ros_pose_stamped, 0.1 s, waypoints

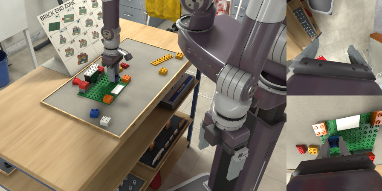R 271 -442 44, 0 1 -100, 82 58 0, 30. L 317 265 259, 0 0 -100, 0 100 0, 94. Base. Camera 713 592 832, -39 -68 -62, -87 49 1
right_pose: {position: {x: 0.2707, y: -0.4421, z: 0.0441}, orientation: {x: -0.459, y: -0.888, z: -0.002, w: 0.004}}
right_gripper: {position: 0.0304}
left_pose: {position: {x: 0.3167, y: 0.2652, z: 0.2591}, orientation: {x: 0.000, y: -1.000, z: 0.000, w: 0.000}}
left_gripper: {position: 0.0940}
base: {forward: 0.0000, left: 0.0000, turn_left: 0.000}

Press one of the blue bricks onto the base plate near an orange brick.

right_pose: {position: {x: 0.2712, y: -0.4426, z: 0.0440}, orientation: {x: -0.455, y: -0.891, z: 0.000, w: 0.002}}
right_gripper: {position: 0.0210}
left_pose: {position: {x: 0.3166, y: 0.2649, z: 0.2591}, orientation: {x: 0.000, y: -1.000, z: 0.000, w: 0.000}}
